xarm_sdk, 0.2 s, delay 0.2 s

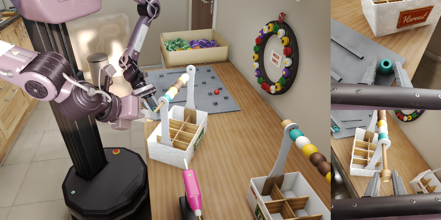R 545 -198 271, 23 75 -62, 88 10 46, 23. L 327 122 25, 76 -29 -58, -35 -94 0, 35. Base. Camera 874 -604 656, -46 68 -57, 85 53 -5
right.set_servo_cartesian([545.4, -197.7, 270.7, 143.6, -39.8, 122.1])
right.set_gripper_position(181)
left.set_servo_cartesian([327.0, 122.4, 24.9, -179.8, -54.7, -20.8])
left.set_gripper_position(274)
base.move(0.0, 0.0, 0.0)

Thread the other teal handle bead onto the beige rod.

right.set_servo_cartesian([545.5, -197.6, 270.8, 143.5, -40.0, 122.1])
right.set_gripper_position(103)
left.set_servo_cartesian([327.3, 122.9, 28.4, -180.3, -55.0, -20.4])
left.set_gripper_position(179)
